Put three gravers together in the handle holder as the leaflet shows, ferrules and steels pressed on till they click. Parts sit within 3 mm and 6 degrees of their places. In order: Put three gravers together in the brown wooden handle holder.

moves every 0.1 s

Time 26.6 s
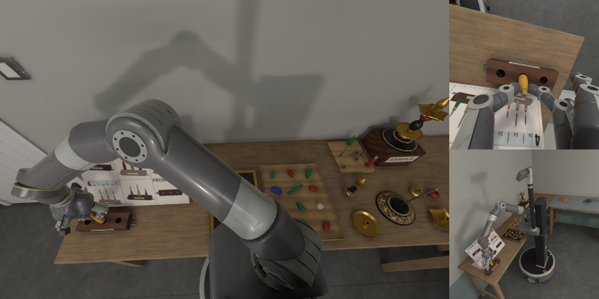C554 R377678299494600499402494481012t500481676i530598675m500516678r470598675e467561302 E494554

R501513499
R501513500
R500512500
R500510499
R500506499
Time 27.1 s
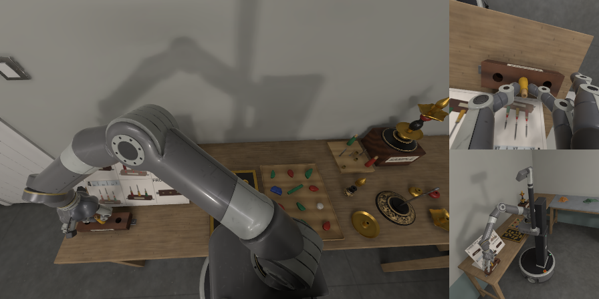C554 R377685299494600499402494481012t500481676i530598675m500516678r470598675e465565302 E494554

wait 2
Rt500506498m500491497
Rt500502499m500497499
Rt500499500m500501500
Rt500498500m500502500
Rt500496500m500503500
Rt500495500m500504500
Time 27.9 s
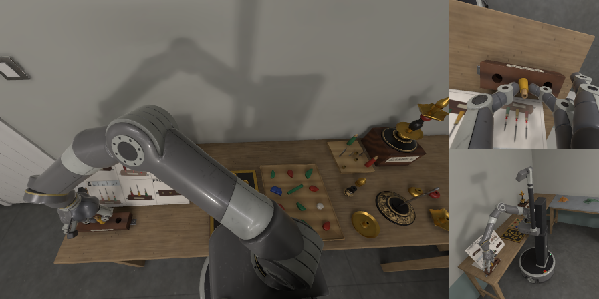C554 R377687299494600499402494481018t500478676i530598675m500519678r470598675e465565302 E494554

Rt500493500i500513492m500507500r500513492
Rt500496500i500516490r500516490
Ri500516490m500504500r500516490
Rt500499500i500515489m500501500r500515489
R500498500i500511491r500511491
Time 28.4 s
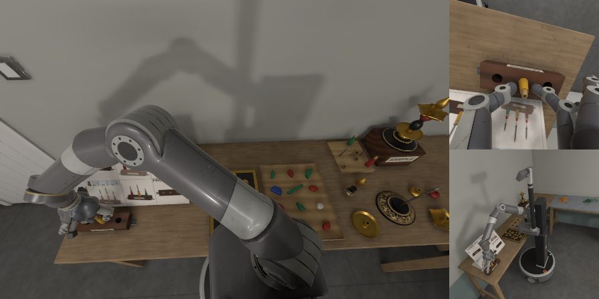C554 R377686299494600499402494481029t500473676i530618663m500525678r470618663e465565302 E494554

R501487501i500508493r500508493
R502474501i500505496r500505496
R506457501
R513444503
R528441507
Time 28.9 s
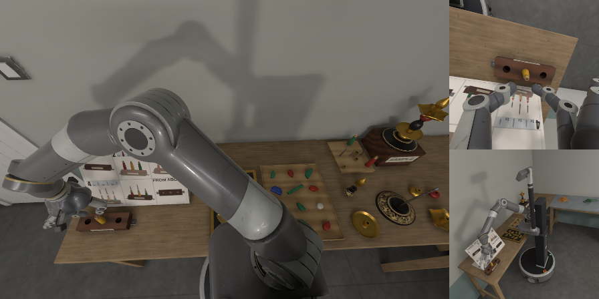C554 R381666300493600499402493481029t500473676i530625657m500525678r470625657e472554301 E494554

R545446511
R560461515500501499500
R569476517501501499500
R573485518501501499500
R574487518501501499500
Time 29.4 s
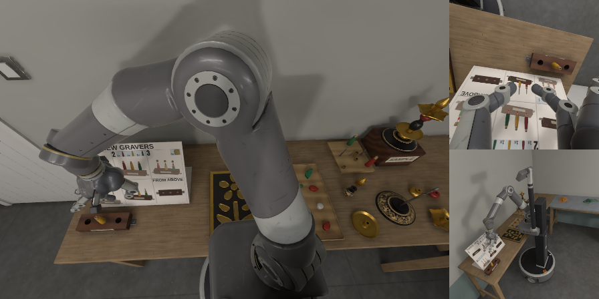C554 R416649308492600501402493482029t500473676i530625657m500525678r470625657e502531296 E494554

R575489518
R575489518501501499500
R575490519501502499500
R575491520501502498500
R574492521501501498500
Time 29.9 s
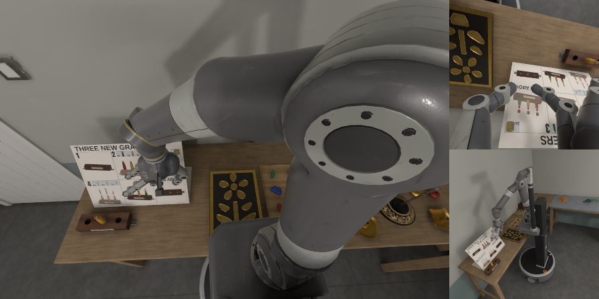C554 R456643319492600504402493483029t500473676i530625657m500525678r470625657e527519273 E494554

R574493521501501499500
R574495522501501499500
R574496523502502499500
R573498525
R573499526502501498500
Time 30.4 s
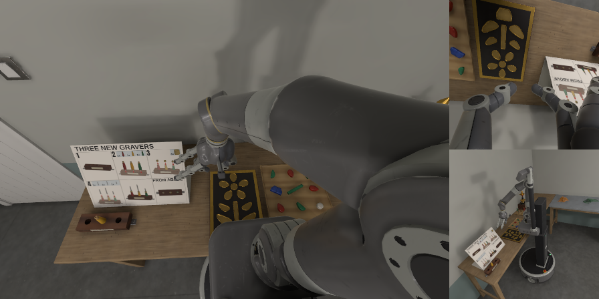C554 R492641331491599507401492485029t500473676i530625657m500525678r470625657e536519252 E494554

R573502527502501498500
R572503528502502499500
R572504529502502499500
R573506529502502498500
R573507529502502498500
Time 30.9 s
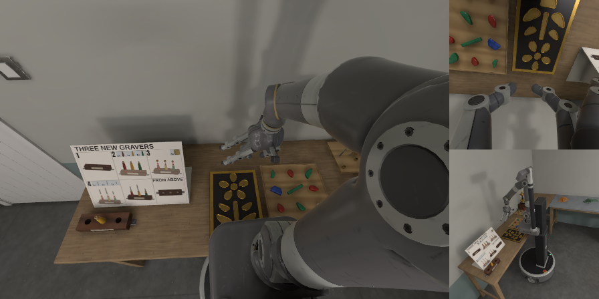C554 R535643347491599510401493487029t500473676i530625657m500525678r470625657e537518257 E494554

R572508529502501499500
R572508529503501499500
R573509529
R573510528502502498500
R573511528502502498500
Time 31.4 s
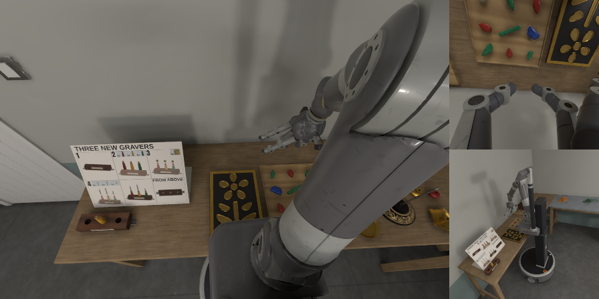C554 R573648363491599514401493489029t500473676i530625657m500525678r470625657e543520280 E494554

R572512528503502499500
R572512528
R573513528502501499500
R573514528503501499500
R572514528
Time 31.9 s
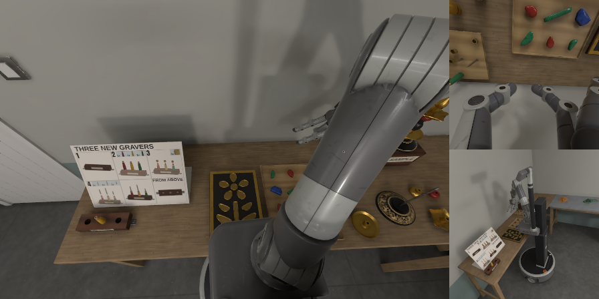C554 R612654379491598517401493490029t500473676i530625657m500525678r470625657e559531305 E494554

R572514528502501499500
R572514528503502499500
R571514527
R566513525e550542514
R560514524e553544504
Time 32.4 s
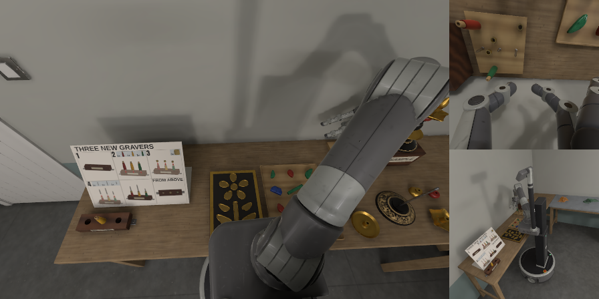C554 R649662393491598518401493491029t500473676i530625657m500525678r470625657e584552319 E494554

R555515521e547546502
R548518518
R540520516502501499500
R526520510
R514518504
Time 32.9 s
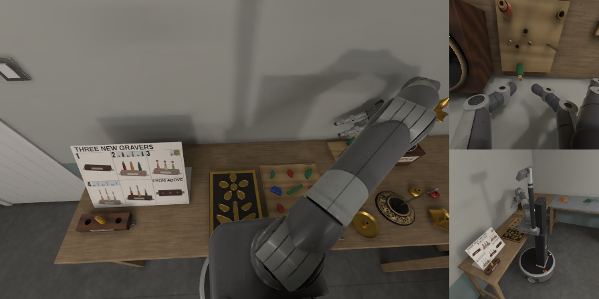C554 R669671401491598520401493492029t500473676i530625657m500525678r470625657e603578324 E494554

R505510502
R502504501
R501501500
R500501500
hold
hold
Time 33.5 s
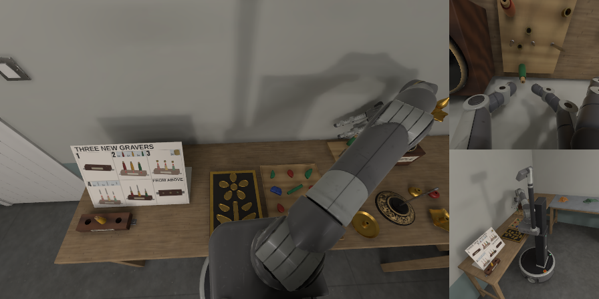C554 R670673402492598520401494492029t500473676i530625657m500525678r470625657e604580324 E494554

hold
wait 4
R501507500
R501514501
R501520501
R500522500
